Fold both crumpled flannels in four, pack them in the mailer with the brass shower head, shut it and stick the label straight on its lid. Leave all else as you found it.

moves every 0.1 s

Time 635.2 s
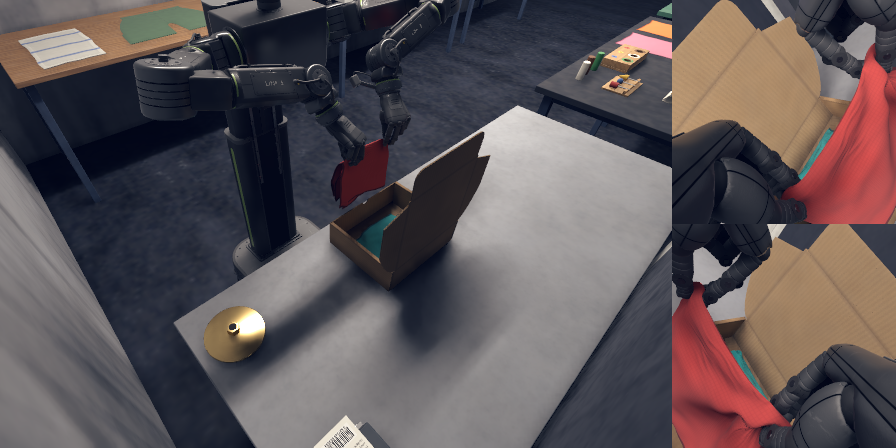C546 R511634435499600500590500457001t513527605i520540605m507540605r491536547l482535543e427575405 L535634458499600500466500594000t512471605i521458605m507460606r491464547l482465543e572571539

R524500482495500495500 L524501482495500495500
R534502475493500494500 L534502475493499493500
R535505474493500493500 L535505475492499493500
R526514481493500493500e515512499 L526514482492500493500e502514495
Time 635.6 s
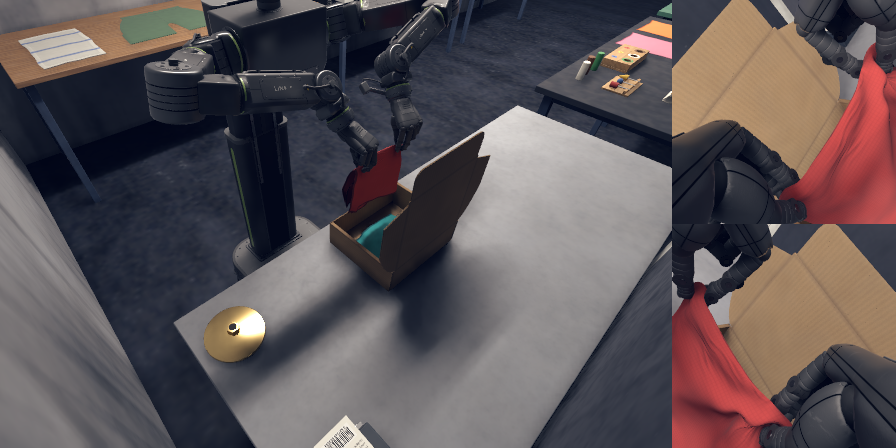C546 R520635429504600494590494457001t513527605i520540605m507540605r491536547l482535543e431577405 L544635451505600494465507594000t512471605i521458605m507460606r491464547l482465543e573574538

R514524490493500493500e511517498 L514524491493500494500e503518495
R502533500493500493500e507522497 L502533500494500494500e504523494
R495537506494500494500 L495537505494500494500e504528494
R492538509494500494500 L492538509494500495500e504531496
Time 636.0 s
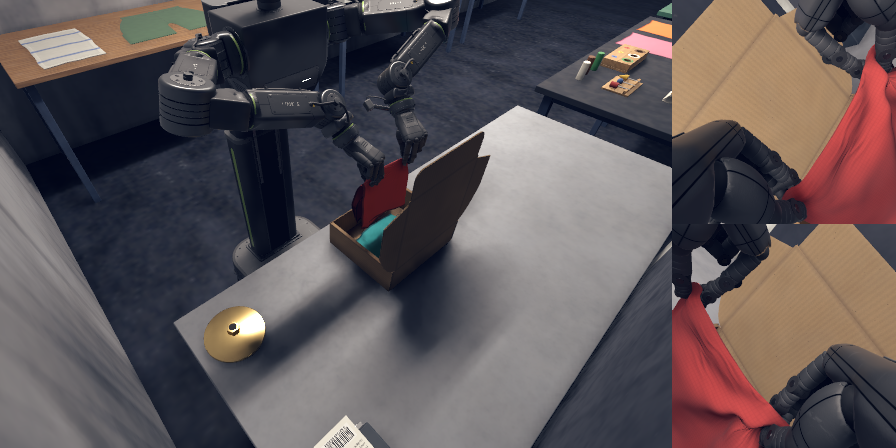C546 R523644426511598487589484458001t513527605i520540605m507541605r491536547l482535543e434583405 L548644449512599487466516593000t512471605i521458605m507460606r491464547l482465543e574580537

R492537510495500495500 L492538509494500495500e503532496
R497535504495499496500 L497535504495500496500e502528495
R504533496496499496500 L504533496496500496500
R511531488496500497500 L511530488496500497500
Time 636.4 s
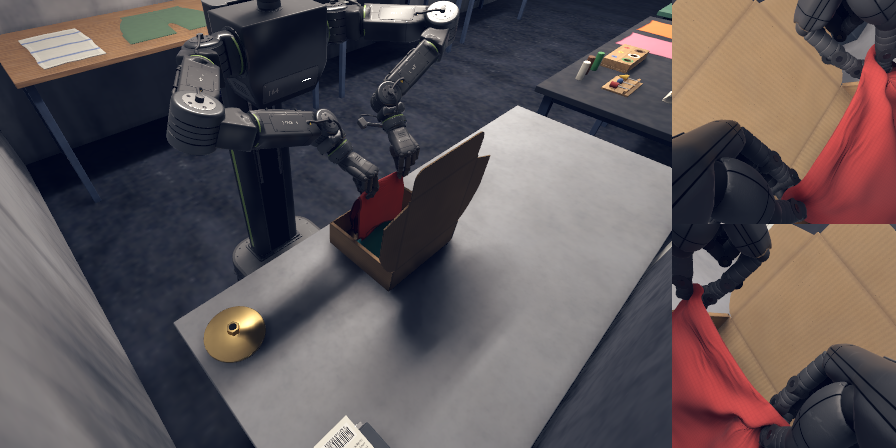C546 R523656428516597482588477459001t513527605i520540605m507541605r491536547l482535543e436592404 L547656450517597482467523592000t512471605i521458605m507460606r491464547l482465543e575589535

R514530483497500497500 L515529483497500497500
R516528481497500497500 L517529481497500497500
R517528480497500497500 L517528481497500497500
R517527480497500497500 L517528481497500497500e495520486
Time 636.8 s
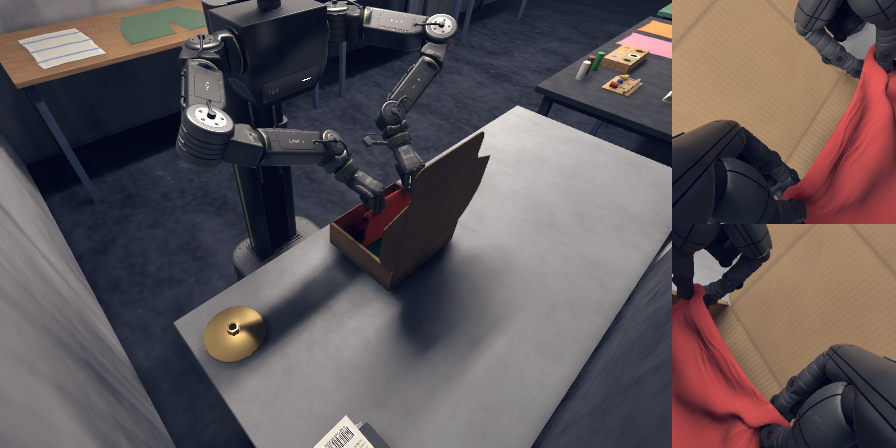C546 R528665422519596479588473460001t513527605i520540605m507541605r491536547l482535543e439599405 L552665444520596479468527591000t512471605i521458605m507460606r491464547l482465543e574597532

R516527481497500497500e512519505 L517527482497500497500e495519487
R516527481497500497500e513518505 L517527482497500497500e494519487
R516526481497500497500 L516526482497500498500e494519488
R516526481497500497500 L516526482497500498500e493521488
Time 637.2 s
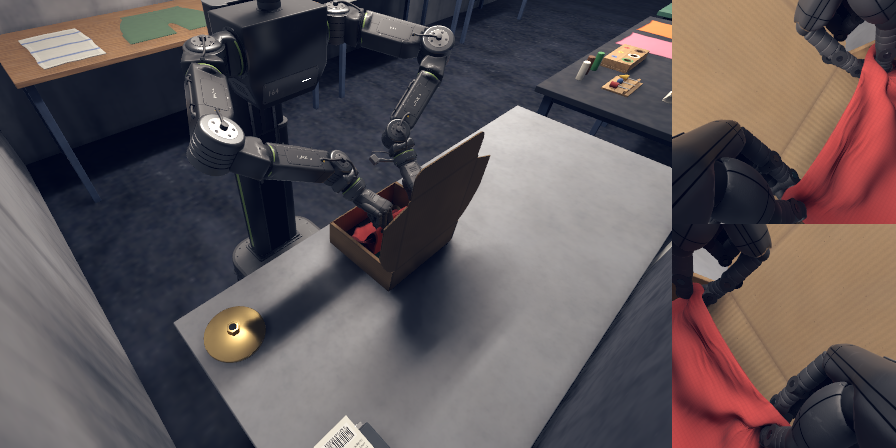C546 R534675415522594476587470461001t513527605i520540605m507541605r491536547l482535543e442605407 L558674438522594476469530590000t512471605i521458605m507460606r491464547l482465543e572603528

R516525482497500497500 L516526482497500498500e492521487
R515525483497500498500 L516525483497500497500e491521487
R514524484498500498500 L515524484497500498500
R513521486 L513521486
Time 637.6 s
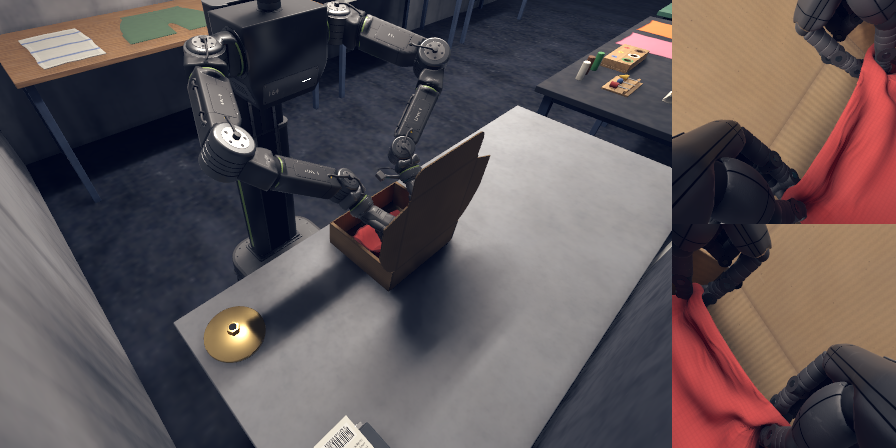C546 R539683410524593473586467462001t513527605i520540605m507541605r491536547l482535543e446611409 L563683432525593473469534589000t512471605i521458605m507460606r491464547l482465543e570609524

R510518488m498493497 L510518488i497506497
R506512492t500512496i499498499m498498498r500500501l500500501 L507511492t501487495i498502498m498503497r500500501l500500501
R503506496t500502499i500509501m499507500r500499502l501498505 L503506497t501498498i500490501m499493499r500502505l501501505
Rt499496499i500514500m499515500r500498507l500499505 Lt500507500i500489500m500485500r500502507l500501504
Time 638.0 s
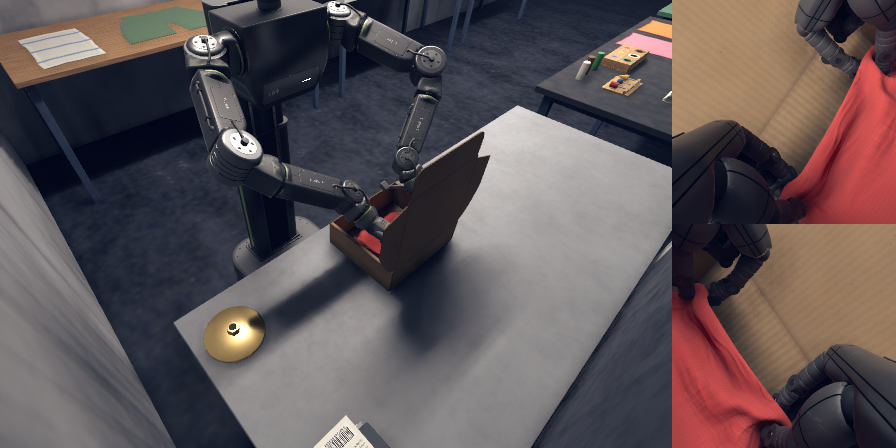C546 R542688406525593473586466462002t513528604i520542605m506543605r491536548l482534544e448615411 L566688429525593472469534589001t513469604i520455605m506457605r491465549l482466544e568613522

Rt499493500i500515501m500515500r500499504l501498505 Lt500509501i500488500m499485500r500501506l500501505
Ri500510500l500499503 Lm499490500
Rt500497501m500503501r500500502 Li500496500m499497500r500500502l501501502
Rl500500501 Lt500501500
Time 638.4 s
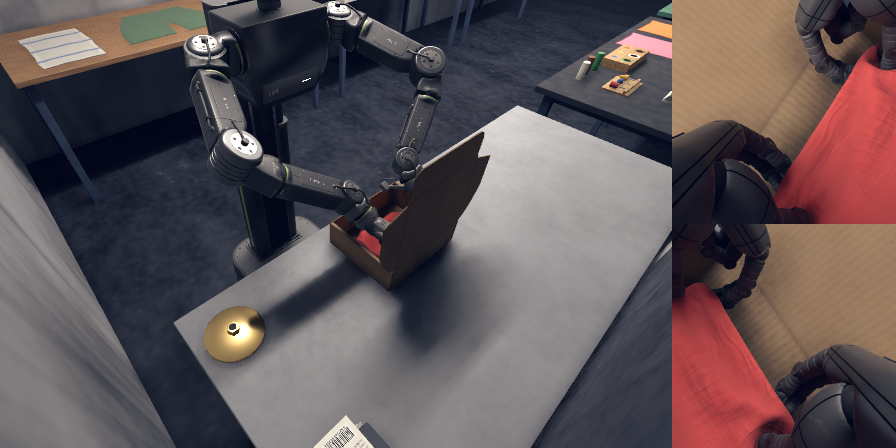C546 R542688406525593473586466462023t512522605i520557605m506557605r492535553l482533549e448615411 L566688429525593472469535589022t513478605i520443605m505443605r491466555l482467550e568614522

R499497501 L499497500
R498487502r500500501 L498487502
R496475503m500500499 L497475503e506481503
R493465507500500501500 L494464507501500500500
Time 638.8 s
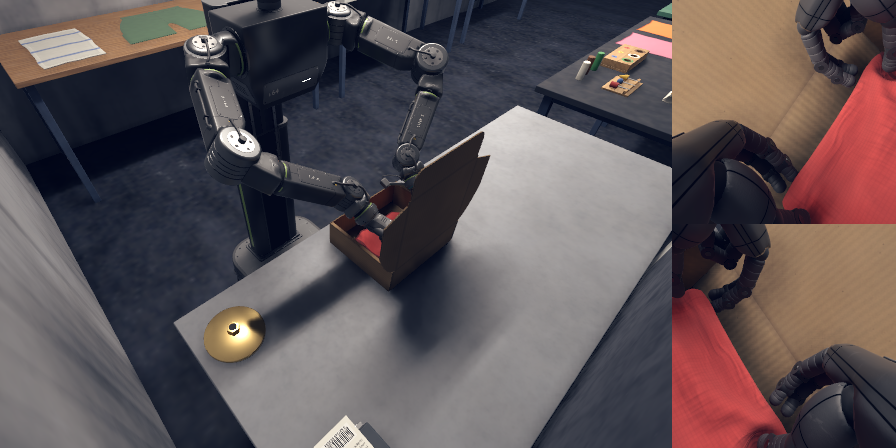C546 R541684407525593473586466462023t512522605i520557605m505556605r492534555l482533550e448613410 L566684429525593472469535589022t513478605i520443605m505443605r491466555l482467550e568612522

R490459511502500502500r500499501e491468490 L490458511502500501500
R485455517504500504500e490463490 L485454517504500503500
R481452522506500505500e489460491 L480452522506501505500t500501500
R476451525506500506500e486458492 L478452526507501506500
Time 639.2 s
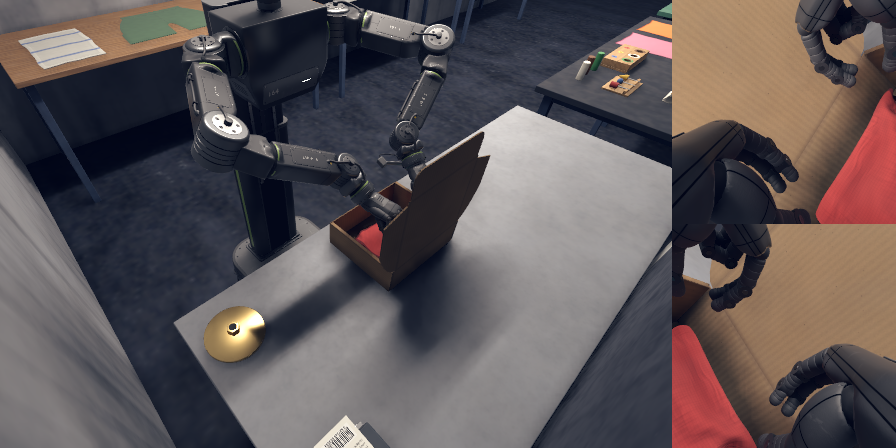C546 R537670412522595477587470460023t512522605i520557605m505557605r492534555l482533550e444602407 L561669434522595476468530590022t513478605i520443605m505443605r491466555l482468550e572600526

R473452526507499507500t500498499i500502500m500502500 L477453530508502507500t500502500i500498500m500498500
R468455526507497507500 L478455534508503507500
R465459525507495508500t500498500m500502500 L479458538508504506500t500502500e505460528
R460462525507494508500t500497500i500503500m500503500 L479462542508506506500t500503500i500497500m500497500e503462532
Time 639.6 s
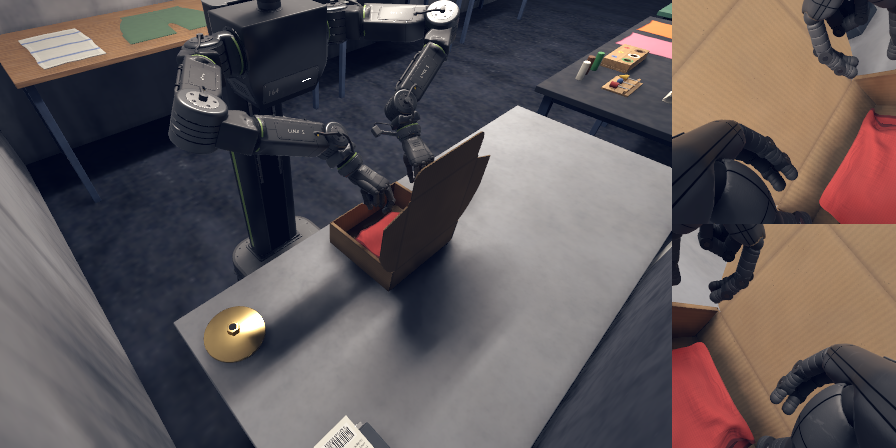C546 R527656420515598484590480461027t512520604i520559605m505559605r492534555l482533550e437590405 L554655445515598483470521593026t512480605i520441605m505441605r491466555l482468550e574588534

R457464524507493508500t500497500m500503500 L480465545509507506500t500502500i500498500m500498500
R455466524507492508500t500496500i500504500m500504500 L480466547509508506500t500504500i500496500m500495500
R457468523506492508500e462471502 L482468546509508505500
R468477518505493506500e473478503 L486477534506506504500t500503500
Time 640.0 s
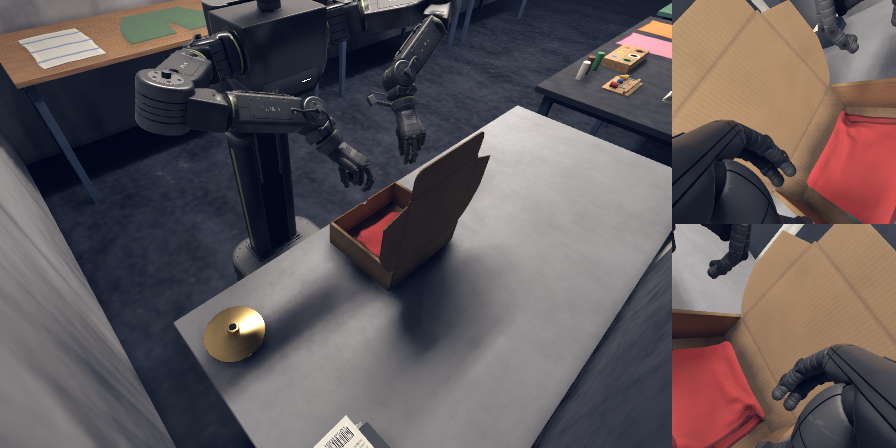C546 R513645427508599491594490468035t512516604i520563605m506563605r492534555l482533550e425581404 L548645460508599491477510597034t512484605i520437605m505436605r491466555l482468550e574577546

L492487519504504503500
hold
hold
hold
